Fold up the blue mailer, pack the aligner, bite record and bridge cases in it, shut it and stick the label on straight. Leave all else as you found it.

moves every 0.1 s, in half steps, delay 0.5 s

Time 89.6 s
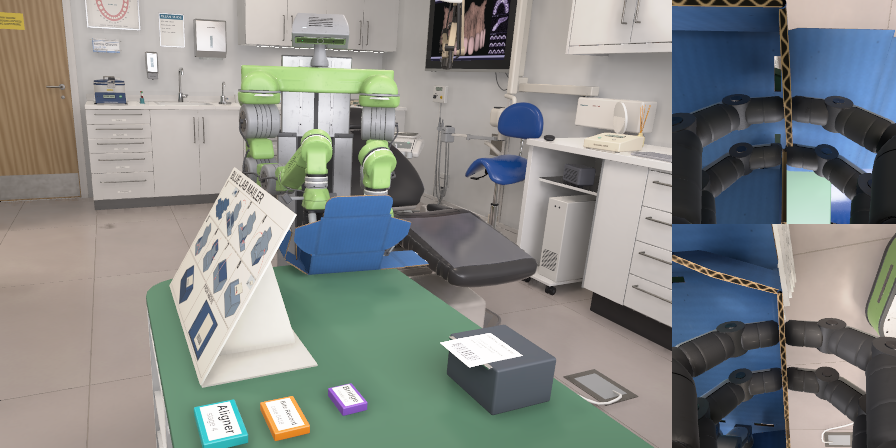C515 R491607586503599489475511596000t518491630i518507630m482507631r482492630e459577656 L528611579500600501596500526000t519509630i518494630m482493631r482507631e533570653

Rt500487501i500514500m500514500r500487500
Rt500484500i500518500m500517500r500483500
Rt500484504i500519504m500518504r500482504
Rt500486509i500519511m500518511r500482511
Rt500484514i500517514m500517514r500483515
Rt500485511i500515510m500516510r500482511
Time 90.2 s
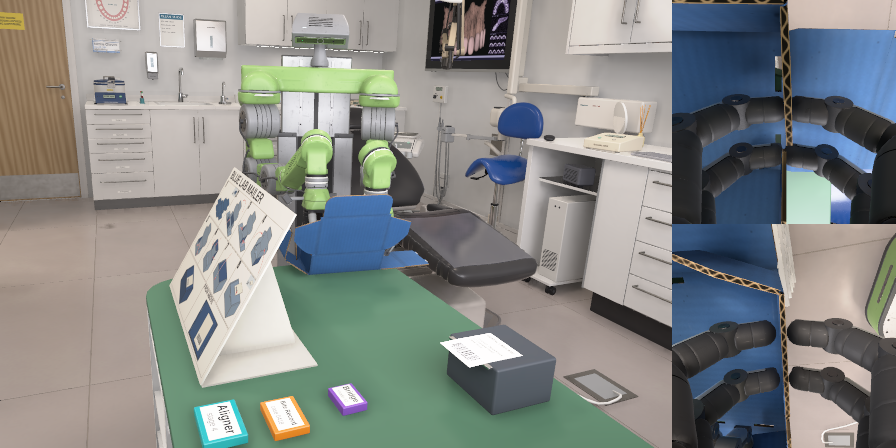C515 R491607586502599489475511596014t518484631i518514631m482514631r482486630e459577656 L528611579500600501596500526000t519509630i518494630m482493631r482507631e533570653

Rt500484505i500517505m500517505r500483505
Rt500489502m500513502r500488502
Rt500492499r500493500
Rt500496500i500503500
Rt500498500
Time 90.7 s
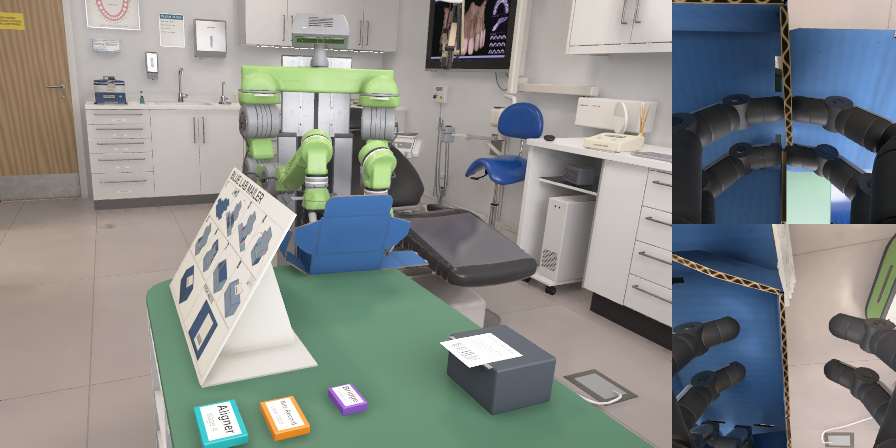C515 R491607586502599489475511596070t518458643i518543643m482543644r482457644e459577656 L528611579500600501596500526000t519509630i518494630m482493631r482507631e533570653

L499502502
L499512504
R499488502 L499520504
R499470502 L499526504
R499458502 L498532506
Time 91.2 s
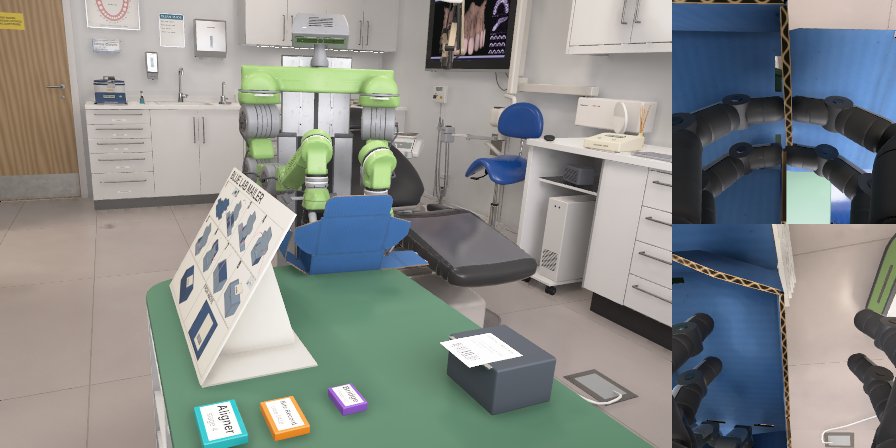C515 R491607586502599489475511596099t518442647i518558647m482558647r482442647e459577656 L528611579500600501596500526000t519509630i518494630m482493631r482507631e533570653

R500454500 L499534504
R500454500 L500534503
R502454501 L502534504
R500466500 L501538506
L501538506504500501500
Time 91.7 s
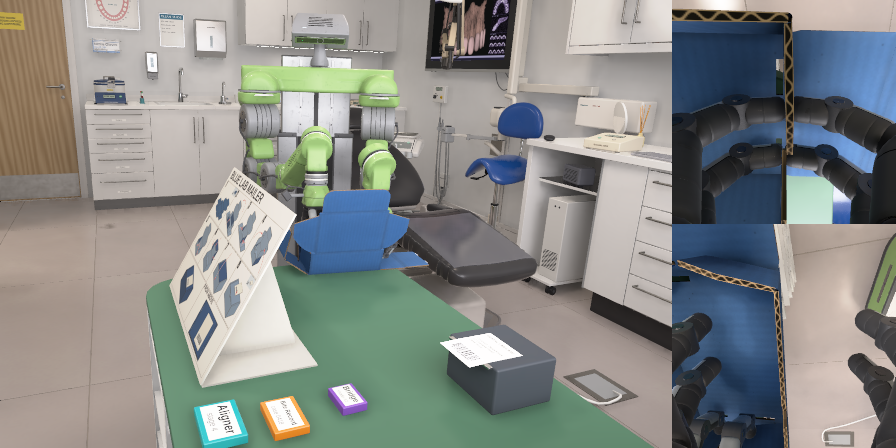C515 R491602587502599489475512596100t518442647i518558647m482558647r482442647e459573656 L527614580500600500596500526000t519509629i518494629m482493630r482507630e533572654

hold
hold
R501500498
R484490491497512488500
R454472478490530470500
